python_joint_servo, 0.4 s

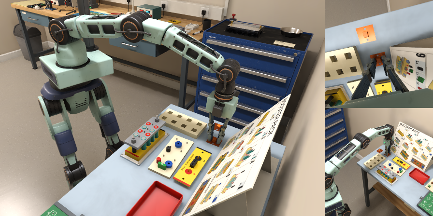R joints -22 74 5 37 -5 69 95, 667 273 873, 0 0 -100, 94 34 0, 22. Torso joints 403. Base. Camera 1076 -355 1488, -63 54 -56, 64 77 3
arm.servo_j([-0.380, 1.289, 0.080, 0.649, -0.082, 1.210, 1.655])
arm.gripper.move(0.022)
torso.move(0.403)
base.move(0.000, 0.000, 0.000)

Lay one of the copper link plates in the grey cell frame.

arm.servo_j([-0.380, 1.291, 0.080, 0.650, -0.082, 1.207, 1.655])
arm.gripper.move(0.001)
